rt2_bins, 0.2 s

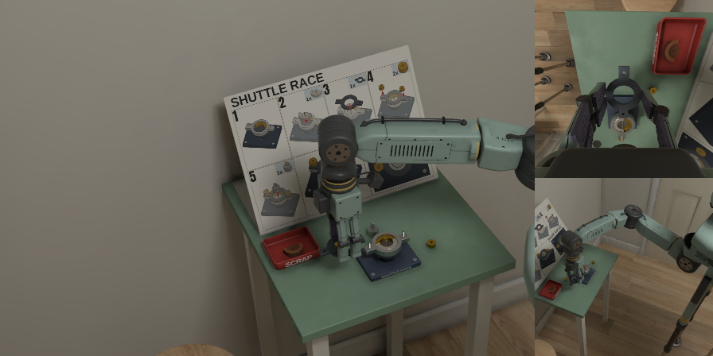R 638 377 95, 0 0 -100, 95 30 1, 56. Base. Camera -592 478 1304, 77 2 -64, -5 -99 -9

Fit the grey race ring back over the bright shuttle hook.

0 136 99 134 128 128 128 159 128 128 128
